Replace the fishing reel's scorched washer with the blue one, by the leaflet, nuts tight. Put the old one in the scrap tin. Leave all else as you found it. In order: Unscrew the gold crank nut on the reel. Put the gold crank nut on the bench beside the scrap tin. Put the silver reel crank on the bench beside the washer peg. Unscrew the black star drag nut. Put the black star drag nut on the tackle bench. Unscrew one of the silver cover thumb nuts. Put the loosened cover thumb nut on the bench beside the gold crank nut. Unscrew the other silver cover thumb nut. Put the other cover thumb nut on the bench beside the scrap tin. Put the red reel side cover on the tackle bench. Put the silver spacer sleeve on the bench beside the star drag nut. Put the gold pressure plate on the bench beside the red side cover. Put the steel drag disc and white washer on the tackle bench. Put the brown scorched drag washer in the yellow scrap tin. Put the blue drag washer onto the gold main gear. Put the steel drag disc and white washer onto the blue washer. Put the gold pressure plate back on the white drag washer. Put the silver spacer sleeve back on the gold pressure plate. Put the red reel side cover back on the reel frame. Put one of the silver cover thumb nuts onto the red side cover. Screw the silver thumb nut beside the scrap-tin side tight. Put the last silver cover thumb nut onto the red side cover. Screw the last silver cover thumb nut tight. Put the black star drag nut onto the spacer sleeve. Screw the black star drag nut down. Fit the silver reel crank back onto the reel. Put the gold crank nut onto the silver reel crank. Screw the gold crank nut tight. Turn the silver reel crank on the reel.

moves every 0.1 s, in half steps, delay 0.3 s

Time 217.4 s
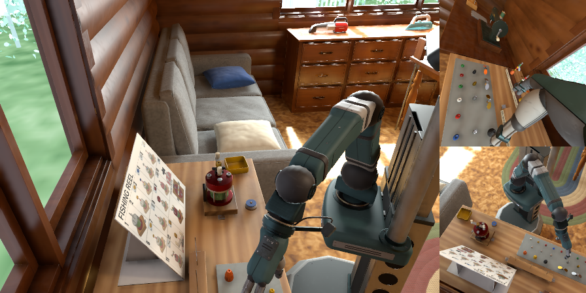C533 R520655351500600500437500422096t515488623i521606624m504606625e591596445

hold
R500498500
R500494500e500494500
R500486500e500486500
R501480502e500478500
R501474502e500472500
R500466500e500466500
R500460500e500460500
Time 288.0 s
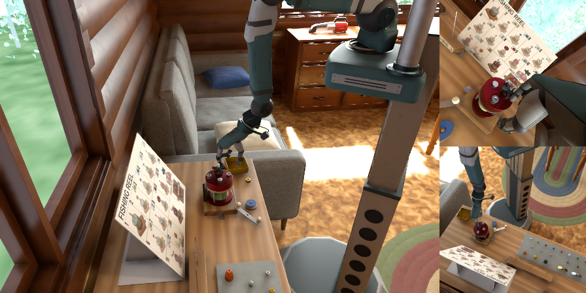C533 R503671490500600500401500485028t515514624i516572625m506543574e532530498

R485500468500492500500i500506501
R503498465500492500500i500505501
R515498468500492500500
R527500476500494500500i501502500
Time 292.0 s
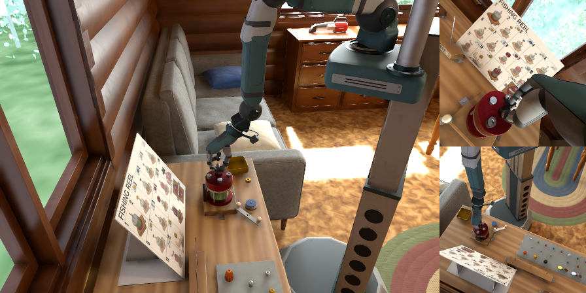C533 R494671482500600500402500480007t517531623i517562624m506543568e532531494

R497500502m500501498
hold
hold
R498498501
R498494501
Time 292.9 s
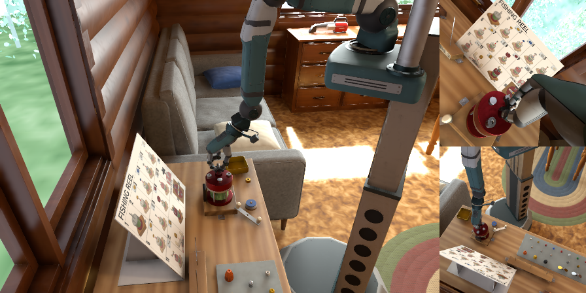C533 R494670482500600500402500480007t517531624i516562624m507544563e533530494

R497460500
R500454500t499515496m500501499
R504456492500498500500t500516495i503486495
R510466480500496500500t500511497i502491497
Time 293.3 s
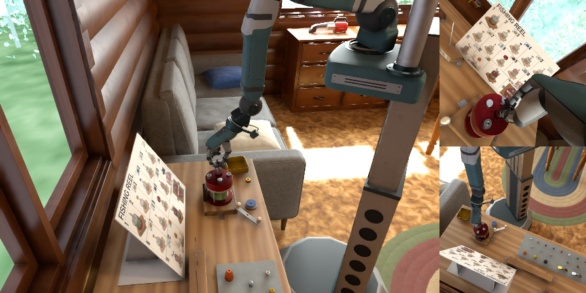C533 R494665482500600500402500480007t516531624i516562624m507544563e534526494

R518484458500490500500t500506499i501495499
R526502436500484500500
R536512416502478499500
R542516404500476500500
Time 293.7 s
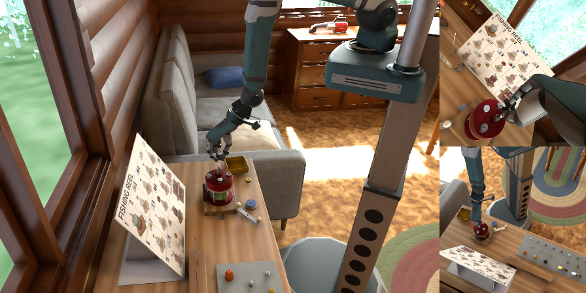C533 R495657480500600500402499478007t515532624i516563624m507545562e536518493

R542524398500474500500
R542534401500476500500t501508498i501492498
R538552412499478498500t501510497i501490497
R532570427499484498500t501512496i501488496
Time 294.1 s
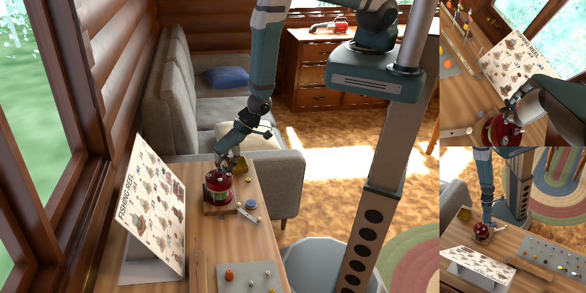C533 R503660463500600500407500463008t515531624i516563625m507545562e539519483

R523588449498488501500t502514496i502487496
R514602469498492501500t502515495i503485495
R507608487t502516495i503484495
R503610495
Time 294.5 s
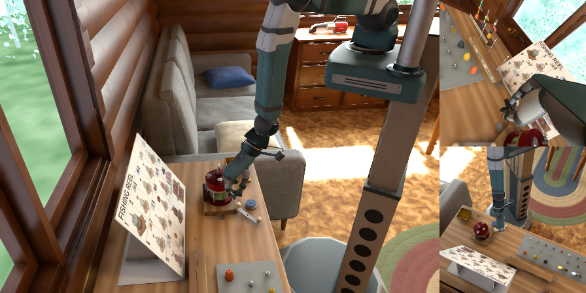C533 R509672446501600500413501450007t515532624i515563625m507545562e542529470

R503602500t502516495
R501590502
R501564502
R501540502
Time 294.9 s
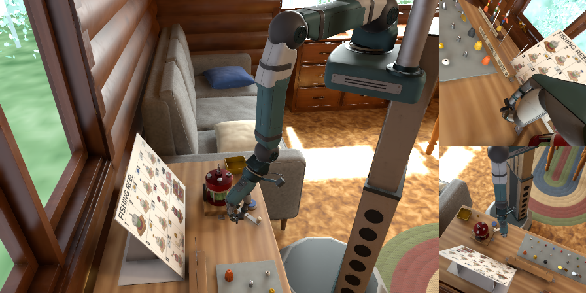C533 R511694443500600500415500448007t515532624i517563625m507545562e541551466

R498518501
Rt502511497i500489497
Rt502509497i500491497
Rt502511497i501489497
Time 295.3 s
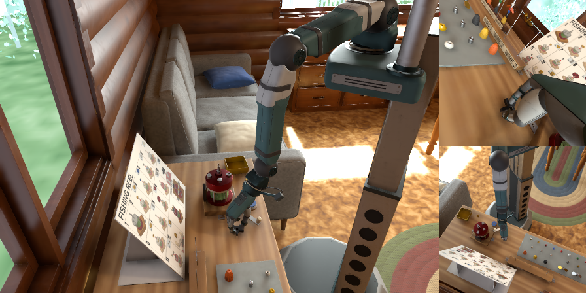C533 R511706443500600500415500448007t515532624i517562625m507545562e543566467

Rt501509497i501491497
R501502502t500504499i500497499
Rt500499500i500501500
Rt500497500i500503500
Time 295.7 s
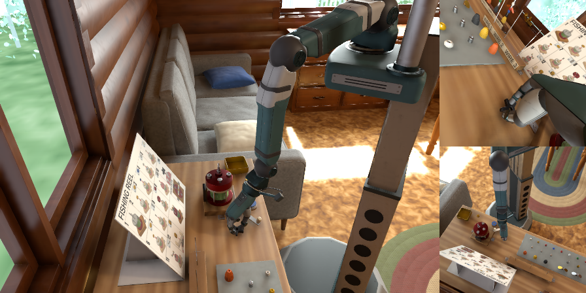C533 R511706443500600500415500448007t515531624i516562625m507545562e543566467

Rt500495500i500505500
Rt500490500i500509500m500499505
Rt500489501i500510501m500498507
Rt500490501i500509501m500499508
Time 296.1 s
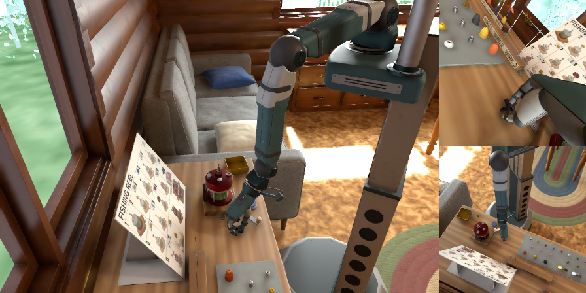C533 R511706443500600500415500448010t515530624i516565625m507545562e543566467

Rt500493501i500506501m500500506
Rm500500505
Rt500499500i499500500
Rt500508499i500494499m500500501
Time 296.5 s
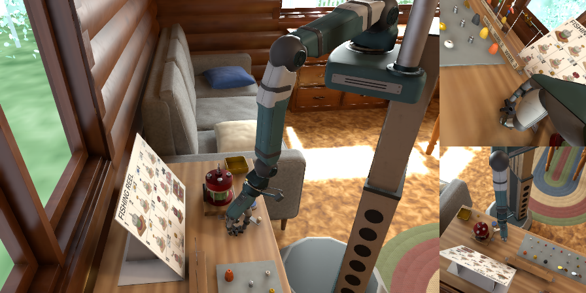C533 R511706443500600500414500448023t515520624i516574625m507543570e543566467

Rt501516497i501487497m500500497
R500498503t502522495i502481496
R498478501t500496501i499504501m500500501
R500450500t499489502i499509502
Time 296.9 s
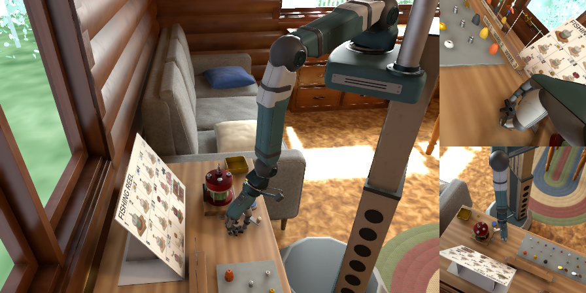C533 R511706443500600500415500448021t515522624i515571625m507543574e543566467

R500422500t499487502i499510502
R500436500t500495501i500503501
R500468500t500499500
Rt500502500
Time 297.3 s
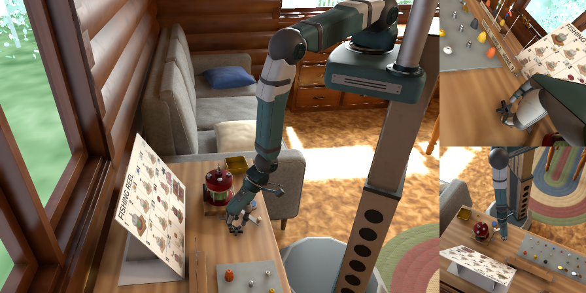C533 R511700443500600500414500448019t515523624i515572625m507543574e542562467

hold
R500496500
R501476502
R501452502
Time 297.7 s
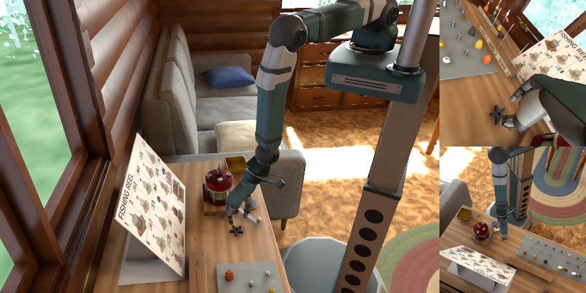C533 R511693443500600500414500448023t515521625i515573626m507543574e541553466

R498426504498500501500
R499410511498502504500
R498408527495506507500
R497420545493510511500
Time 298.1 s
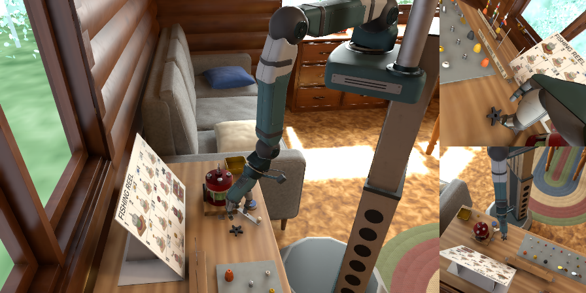C533 R511687444500600500414500448022t515521625i515573626m507543574e541548466

R495444565491514517500
R493464582489518521500
R490484591490520526500
R490498594489522529500
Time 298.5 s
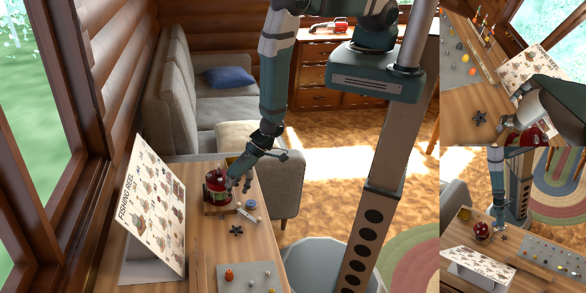C533 R510669450493600496412492453022t515521625i515573626m507543574e541532470

R491506593489522529500
R491506589491522527500
R493512572494518522500
R495522552497512515500
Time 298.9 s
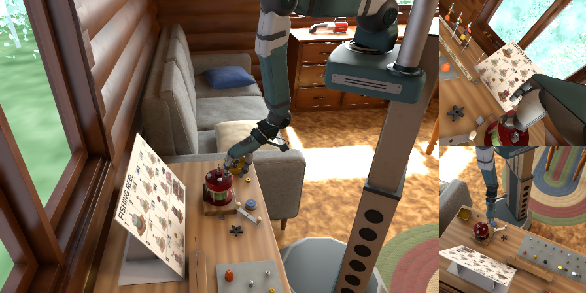C533 R508665465477597491410475465022t515521625i515573626m507543574e536534480

R496540531497508510500
R497554515
R499556506
R500546503
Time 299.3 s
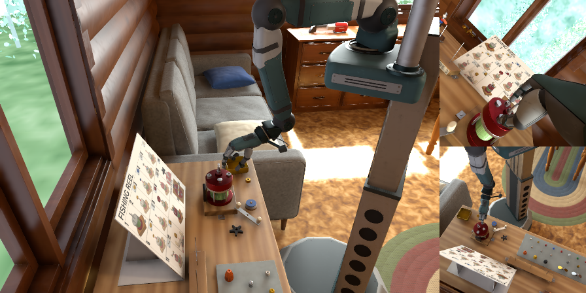C533 R506668480460591490411459478022t515521625i515573626m507543574e531545490

R501526502
hold
hold
hold
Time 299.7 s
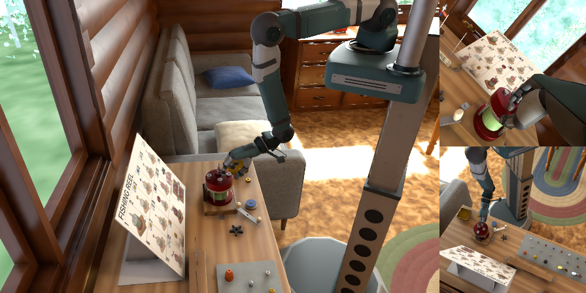C533 R505679481459591490412458480022t515521625i515573626m507543574e531556491

R501500502
R502500503
R513500500
R523500497500498500500
R529500498
R530500502500498500500i500497499
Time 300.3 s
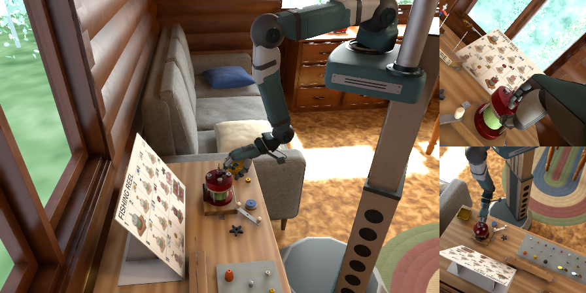C533 R506679481459591490412458480022t515521625i515573626m507543574e531557491

R531500507i500492499
R525498506i500488498
R508498491500496500500i499484498
R486498478500494500500i499484498
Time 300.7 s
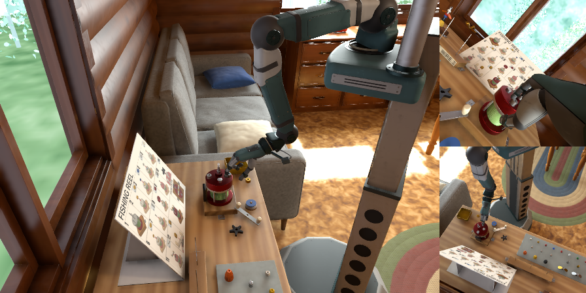C533 R510679481459591490412458479026t515521625i515582626m507543574e532559490

R464500496498500501500i499493499
R461500518498508501500i500502501
R484500522i499504501
R511500511i499505501
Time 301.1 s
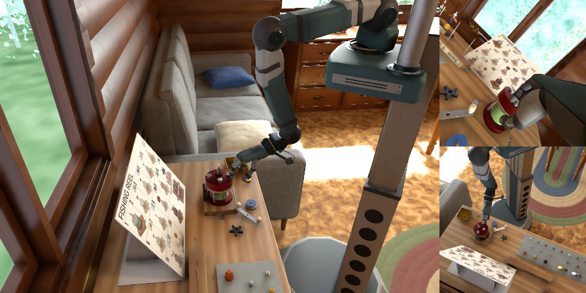C533 R511679479459591489413458476020t515521625i515569625m507543574e532559488

R528500503500498500500
R532500503
R531498507i501493499
R528498513500502500500i500489499
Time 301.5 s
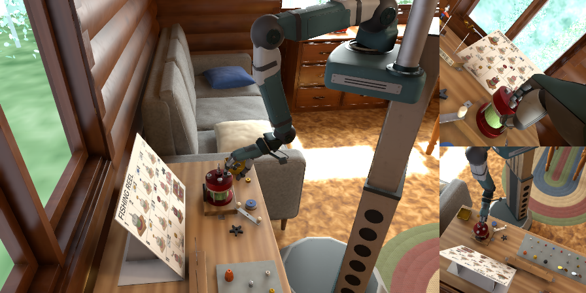C533 R507679481459590490412457479023t515522625i515575626m507543574e532558491

R528498519i499486498
R521498527500506500500i499485498
R494500541499510498500i498487498
R464502538500512500500i499500500
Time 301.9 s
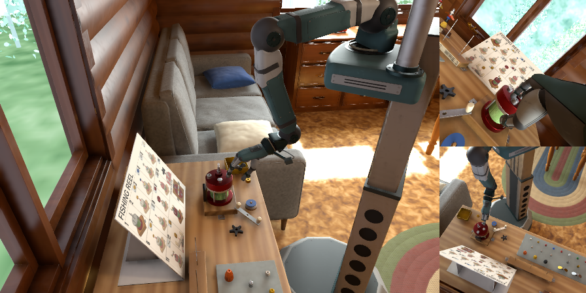C533 R512679481459591490412458478026t515521625i517581626m507543574e532559490

R453500514i499504501
R457498488500500500500i499507501
R473500473498494501500i498514503
R489502466498492501500i498521505
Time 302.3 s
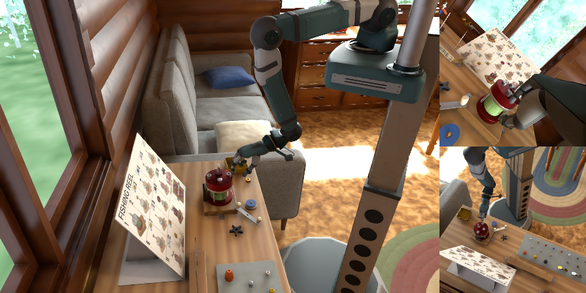C533 R512679487459591492411458483018t515521625i516565624m507543574e531559495

R504506469502492499500
R515500480500494500500
R522498493500496500500i500499500
R526500500i501496500
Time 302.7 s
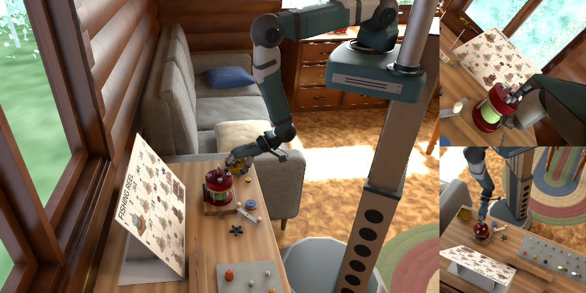C533 R507679484459591491411458481022t515522625i514573626m507543574e531558493

R533500510500500500500i501491499
R538500523500504500500i501487499
R515500539500510500500i500482498
R486502547499512498500i499475498
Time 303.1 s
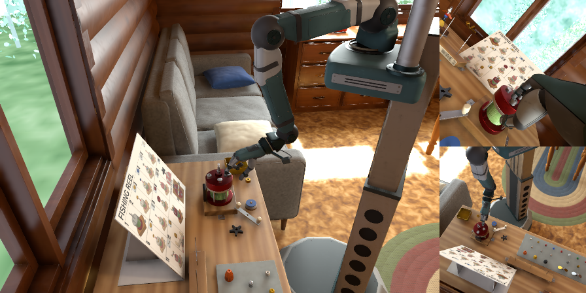C533 R510679481459591490412458478027t515521625i515583626m507543574e532559490

R460506521i500476497
R455508492500500497500i500488499
R477500474502494499500i499503501
R501502472502492499500i499508503
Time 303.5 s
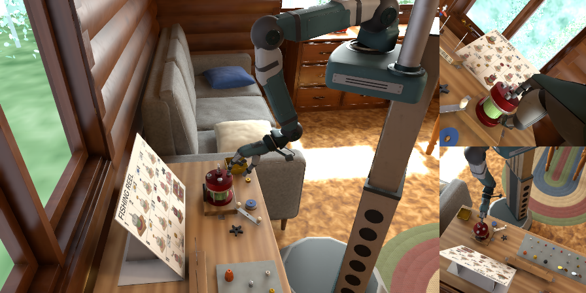C533 R512678487458590492411457483023t515521625i516576625m507543574e531559494

R507504474500492500500i499512503
R514502476i501506501
R523498484500496500500
R528498496i502497499
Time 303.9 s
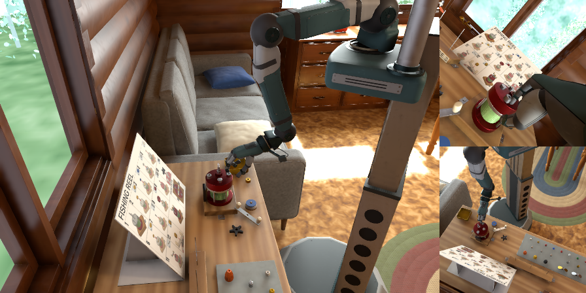C533 R507679485459591492411458482017t515522625i515564624m507543574e531558493

R535498513500500500500i501493499
R538498526500504500500i500489499
R515498539500510500500i499484499
R483498549500514500500i496480498
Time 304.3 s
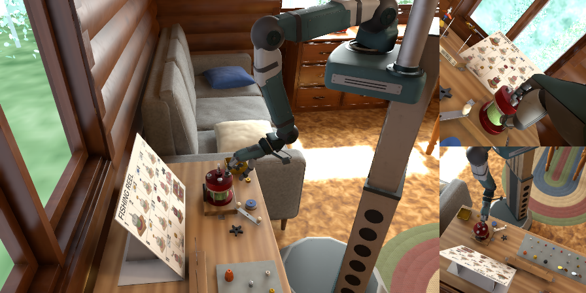C533 R510679481459591490412458479026t515522625i516582626m507543574e532559490

R459498535i493481497
R451502518497506500500i489482496
R465504510497504500500i489486496
R488504507499502498500i491492497
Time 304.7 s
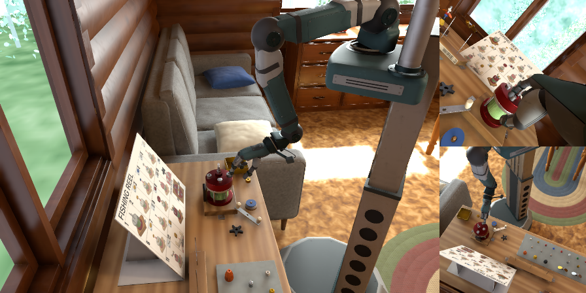C533 R513679483459591492412458480026t515521625i526580627m507543574e531559492

R512502499499498498500i496492498
R521498488499496498500i498493499
R527500489i498492499
R532500498i499489498
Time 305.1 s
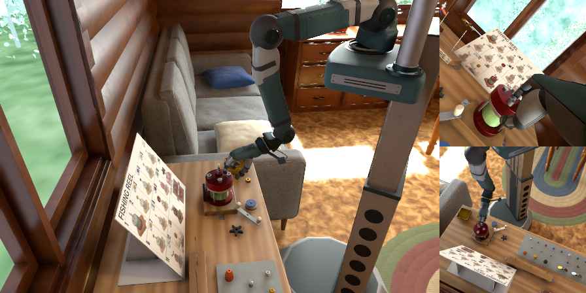C533 R506679483458590491412457480019t515521625i515568624m507543574e531558492

R541498514
R543498530500504500500i500483497
R521498547500510500500i501478496
R489498557500516500500i499475495
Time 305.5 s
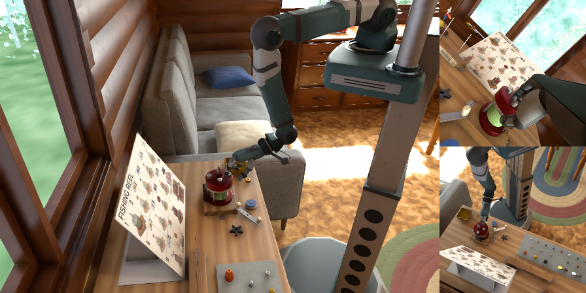C533 R509679480459591490412458478024t515522625i513578626m507543574e532559490

R463498544497512500500i496475494
R459500529497508500500i493477494
R474502518497504500500i493482495
R501502507498500497500
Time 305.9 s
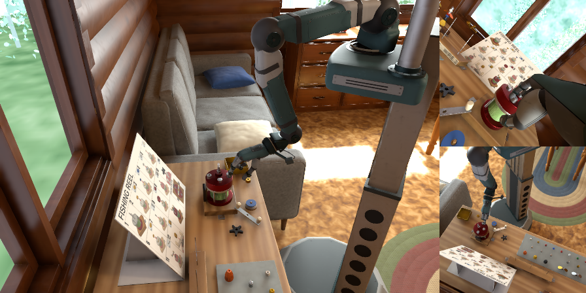C533 R512679482458591491412458479025t515521625i521578626m507543574e532559492

R519500488499496498500i499490497
R522502480i498492498
R528500483500496500500i499489498
R536498494502496499500i499486497
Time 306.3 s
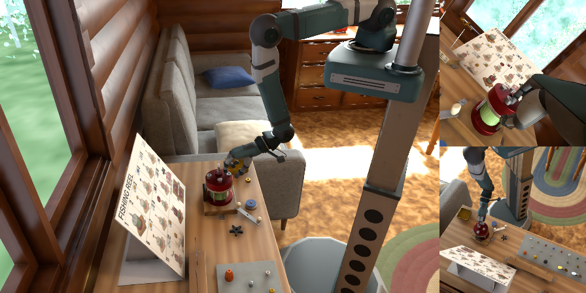C533 R506679484458590491412457481018t515521625i515564623m507543574e531558493

R545498513502500499500
R546500530500504500500i500481496
R519500551499512498500i501479496
R482500562499516498500i500479495
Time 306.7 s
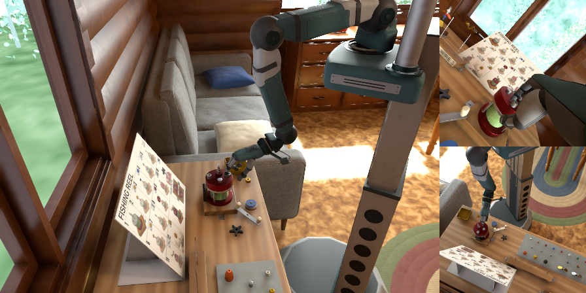C533 R509679480459590490412457478023t515522625i513576626m507543574e532559490

R455500530i499502500
R455500492500500500500i498512503
R472498481i499514503
Ri497523506
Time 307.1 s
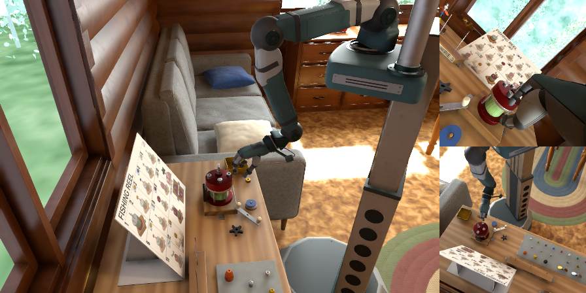C533 R512679487459591492411458483014t515521625i516558622m507543574e531559494

R485506494i497528507
Ri497533507
Ri497537506
Ri497541505
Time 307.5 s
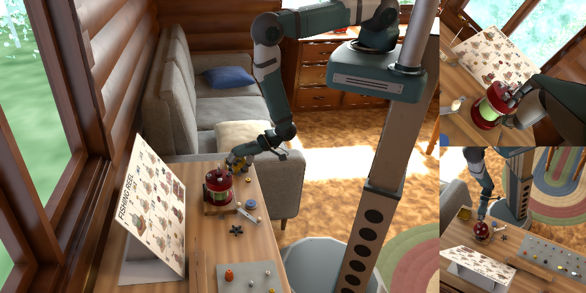C533 R508679486459591492411458483011t515522625i518552620m507543574e531557495

Ri497544504
Ri497547503
R482506481500496503500i497550502
R487504470500494503500i497552501
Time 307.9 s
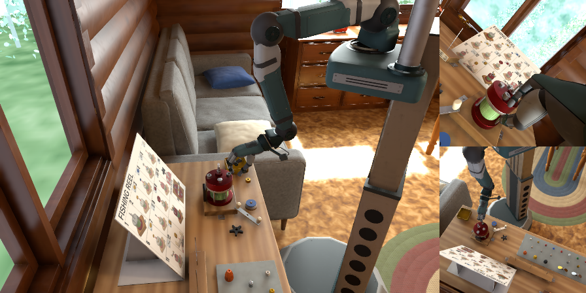C533 R508679487459591492411458483012t515522625i517554621m507543574e531557494

R503508472502494499500i499510499
R505502481500494500500i500503500
R513500490i500496500
R523500500i500487500
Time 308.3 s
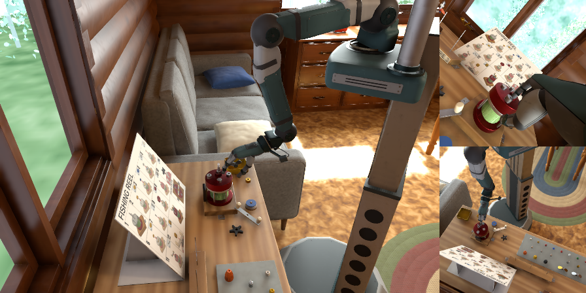C533 R508679484459591491411458481028t515522625i514585626m507543574e531558492

R533500513500502500500i501485500
R536500523500504500500i501486500
R514500537502508499500i500480499
R481504540500512497500i501477498
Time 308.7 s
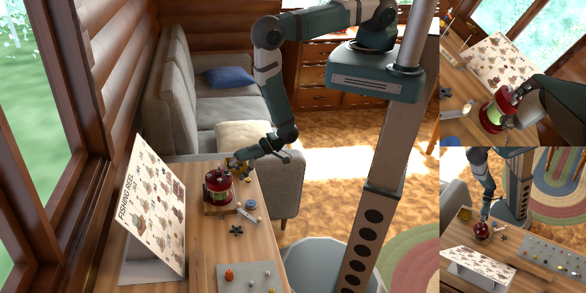C533 R510679481459591490412458479028t515521625i514586626m507543574e532559490

R458510518500508497500i501477497
R454506490500500497500i500493499
R479500473502494499500i500503501
R501500472500492500500i500507502
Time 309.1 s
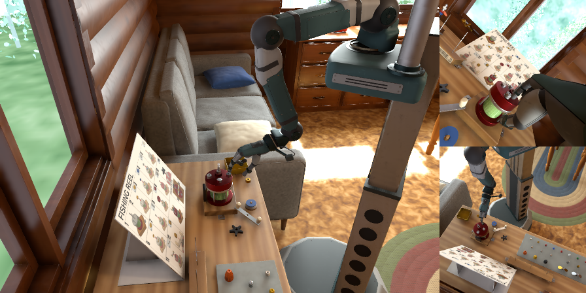C533 R512678487458590492411457483022t515521625i515574625m507543574e531559494

R514500479500494500500i500506501
R518500484500494500500
R523500490i501498500
R528498496i501495500
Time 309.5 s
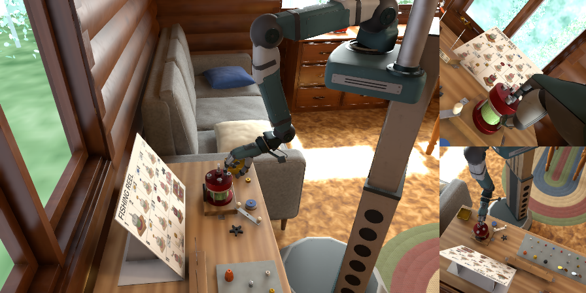C533 R507679483458591491412457481021t515522625i515572625m507543574e531558493

R536498510i501492500
R540498525500504500500i500488499
R516498540500510500500i499483498
R483498549499514498500i497478497
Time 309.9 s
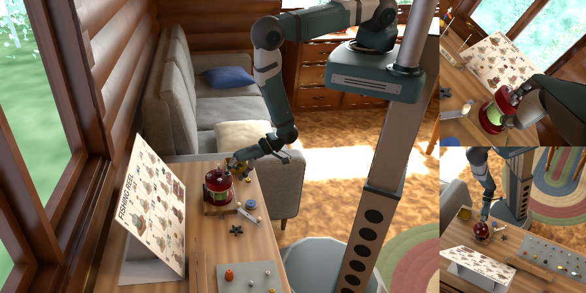C533 R510679481459591490412458478026t515522625i515582626m507543574e532559490

R457500536i494480497
R450502521499506498500i491481496
R456502512508500491500i490486497
R469498509516494482500
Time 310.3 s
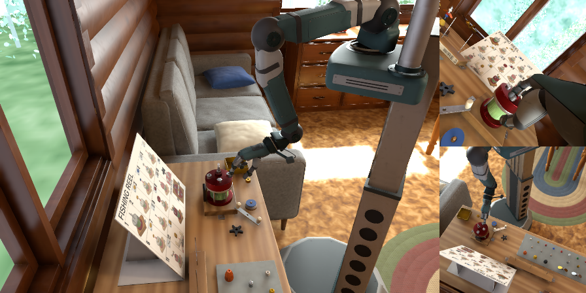C533 R513679483459591492412458480025t515521625i525579627m507543574e531559492

R488490501523488477500i496492498
R497490492524484476500i497496499
R495492491526482475500i497499499
R495492494524482476500i497500499
